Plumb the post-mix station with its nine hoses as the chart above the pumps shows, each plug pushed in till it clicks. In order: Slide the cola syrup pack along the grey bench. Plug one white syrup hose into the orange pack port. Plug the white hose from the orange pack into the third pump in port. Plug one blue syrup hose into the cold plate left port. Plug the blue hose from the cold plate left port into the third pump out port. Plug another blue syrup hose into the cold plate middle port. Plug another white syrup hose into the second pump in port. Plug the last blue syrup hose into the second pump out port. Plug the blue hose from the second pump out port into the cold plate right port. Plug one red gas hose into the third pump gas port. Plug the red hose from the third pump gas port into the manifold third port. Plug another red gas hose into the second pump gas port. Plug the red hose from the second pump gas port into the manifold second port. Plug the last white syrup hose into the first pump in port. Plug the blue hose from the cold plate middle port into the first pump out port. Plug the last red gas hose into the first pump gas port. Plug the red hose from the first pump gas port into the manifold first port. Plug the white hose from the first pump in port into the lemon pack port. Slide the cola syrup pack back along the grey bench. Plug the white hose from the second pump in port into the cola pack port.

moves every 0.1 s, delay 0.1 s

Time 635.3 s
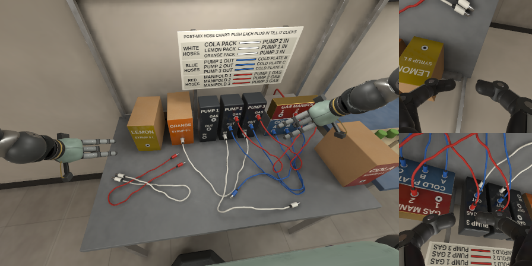C548 R598611363479585549414507450026t500478629i523602629m500521631r477602629e643551260 L395629338496585553402508480026t500523629i523398629m500479630r477397629e356556240

R472483473505487510500 L512520502498480499500
R478486479504490509500 L513519501498481499500
R485490485503493506500 L513520499498481499500
R491494491502496504500 L512520500498481499500
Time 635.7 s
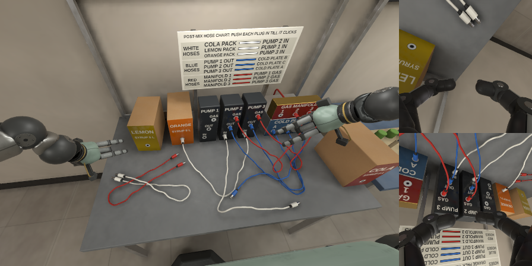C548 R586604352459576550424501435026t500478629i523602629m500521631r477602629e645557248 L400639339484587547412509453026t500523629i523398629m500479630r477397629e360559256

L512521500498481498500
L512523500498480498500e521502538
L512522500499481498500e524496537
L512521501499481498500e525494536
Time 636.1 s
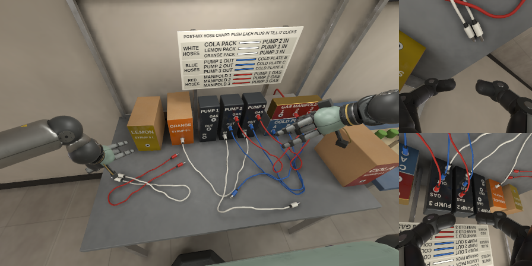C548 R584602350455574550426500433026t500478629i523602629m500521631r477602629e645558246 L405648339474589538429509430026t500523629i523398629m500479630r477397629e368562271

L512520500498481498500e527494535
L512517500499481498500e528492533
L512516499499481498500e527494529
L510522500499482498500e526500525
